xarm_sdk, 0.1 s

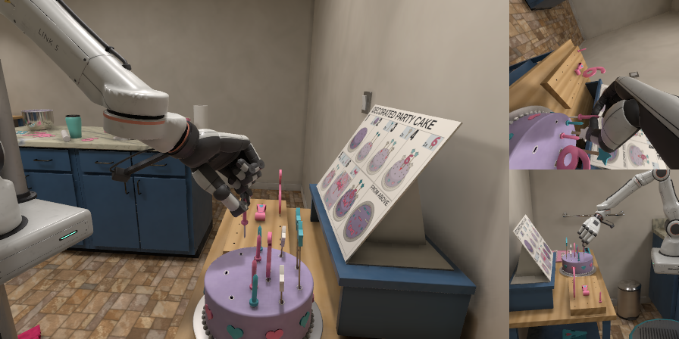R 634 174 1060, 59 16 -79, -15 98 9, 0, tips 24 53 155, 26 79 157, 9 62 100, -14 57 89, -30 56 80. Camera 827 -350 1306, -32 91 -28, 94 33 2
arm.set_servo_cartesian([634.2, 173.7, 1060.0, 173.6, 37.3, -175.3])
arm.set_gripper_position(0)
arm.move_thumb(24.1, 53.0, 154.5)
arm.move_index(25.9, 78.8, 156.9)
arm.move_middle(9.1, 61.6, 100.2)
arm.move_ring(-14.4, 57.2, 89.0)
arm.move_little(-30.2, 55.9, 80.4)

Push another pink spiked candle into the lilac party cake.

arm.set_servo_cartesian([641.4, 154.2, 1051.5, 174.3, 37.4, -177.1])
arm.move_thumb(24.3, 54.9, 153.9)
arm.move_index(26.1, 77.7, 156.3)
arm.move_middle(9.0, 61.5, 100.4)
arm.move_ring(-14.6, 57.5, 88.9)
arm.move_little(-30.0, 55.9, 80.6)
